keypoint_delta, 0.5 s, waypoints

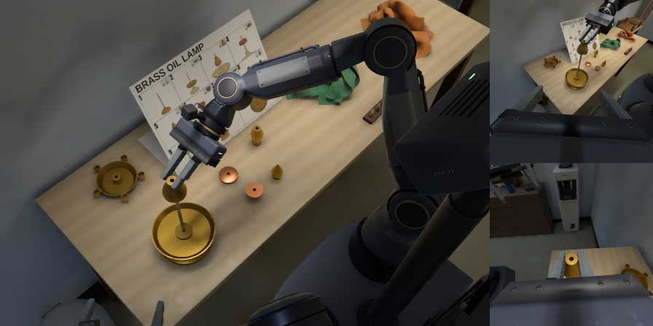R -151 896 550, -58 54 -61, -72 0 69, 23. L -206 862 266, 3 54 84, 100 0 -3, 110. Base. Camera 1199, 0 84 55, 100 0 0

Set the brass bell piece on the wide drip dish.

R500629501484499515517499483 L500500500500500500500500500 B500500500
